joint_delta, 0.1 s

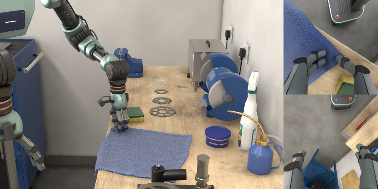R joints 54 0 56 0 -110 -90, 656 -238 242, 0 0 -100, 0 100 0, 126, tips 0 -75 146, 12 74 147, -12 74 147. L joints -25 36 112 33 -84 -3, 296 372 19, 0 0 -100, -96 27 0, 25, tips 0 22 146, 12 -20 146, -12 -20 146. Torso joints 891. Camera 1372 -525 710, -67 64 -37, 69 72 0

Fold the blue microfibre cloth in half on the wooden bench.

R501499499499500500500 L507492492495498494491t500494500i500505500m500504500
